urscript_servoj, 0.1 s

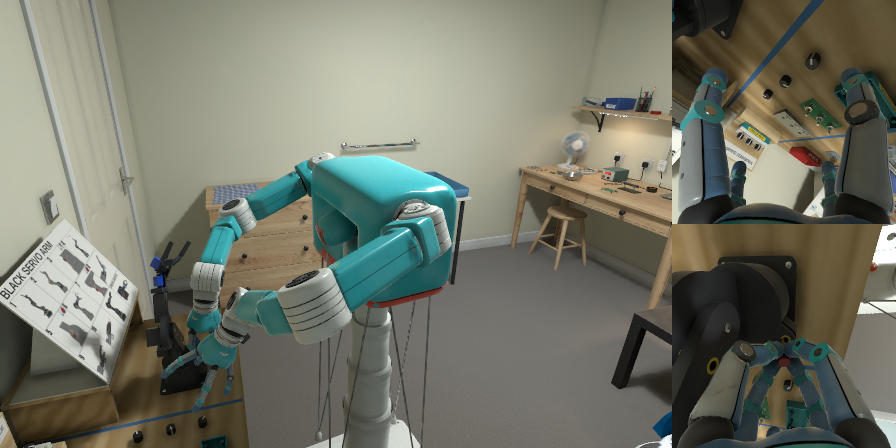R joints 70 14 -74 71 60 -80 -57, 495 -10 901, 18 -2 -98, -61 78 -13, 8, tips 0 -9 122, 9 0 123, 0 12 122, -13 0 122. L joints 79 43 -99 106 -141 59 -86, 517 144 934, 57 -6 -82, -82 10 -57, 126, tips 0 73 123, 73 0 123, 0 -73 123, -73 0 123. Torso joints 539. Base. Camera 504 897 1595, -37 -85 -38, -92 39 0
servoj([1.2190, 0.2387, -1.2922, 1.2410, 1.0556, -1.3980, -0.9915]) # right
rq_move(239) # right
set_thumb([0.000, -0.009, 0.122]) # right
set_index([0.009, 0.000, 0.123]) # right
set_middle([0.000, 0.012, 0.122]) # right
set_ring([-0.013, 0.000, 0.122]) # right
servoj([1.3827, 0.7581, -1.7289, 1.8501, -2.4572, 1.0327, -1.4943]) # left
rq_move(0) # left
set_thumb([0.000, 0.073, 0.123]) # left
set_index([0.073, 0.000, 0.123]) # left
set_middle([0.000, -0.073, 0.123]) # left
set_ring([-0.073, 0.000, 0.123]) # left
set_torso([0.539])
set_base([0.000, 0.000, 0.0000])

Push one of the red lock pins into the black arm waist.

servoj([1.2156, 0.2342, -1.2944, 1.2314, 1.0552, -1.3926, -0.9958]) # right
rq_move(255) # right
set_thumb([-0.001, -0.002, 0.118]) # right
set_index([-0.006, 0.004, 0.114]) # right
set_middle([-0.005, -0.008, 0.110]) # right
set_ring([0.008, 0.005, 0.110]) # right
servoj([1.3829, 0.7578, -1.7289, 1.8485, -2.4562, 1.0316, -1.4954]) # left
set_index([0.073, 0.000, 0.124]) # left
